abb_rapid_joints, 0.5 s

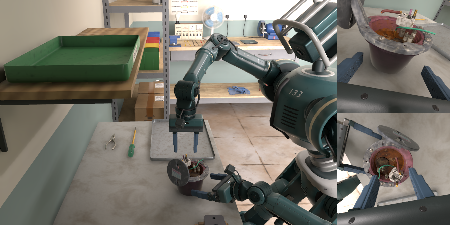R joints 119 1 -120 79 -53 71 -22, 466 37 175, 0 1 -100, 100 -9 0, 56. L joints -5 39 -34 128 -161 25 11, 400 68 44, 70 -65 -29, -68 -74 2, 110. Torso joints 352. Base. Camera 568 956 703, -5 -92 -39, -100 5 -1
T_ROB_R: MoveAbsJ [119.2,0.6,-120.0,78.6,-52.9,70.7,-21.5], vmax, fine, tool0;
T_ROB_R: g_MoveTo 55.6;
T_ROB_L: MoveAbsJ [-5.3,39.2,-33.6,127.9,-161.2,25.3,11.1], vmax, fine, tool0;
T_ROB_L: g_MoveTo 110.0;
Set_torso [352.1];
Set_base [0.0,0.0,0.0];

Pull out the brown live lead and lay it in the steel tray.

T_ROB_R: MoveAbsJ [116.6,-0.8,-121.5,76.2,-54.1,69.1,-21.5], vmax, fine, tool0;
T_ROB_R: g_MoveTo 19.1;
T_ROB_L: MoveAbsJ [0.0,27.9,-32.8,118.0,-152.3,27.9,-3.2], vmax, fine, tool0;
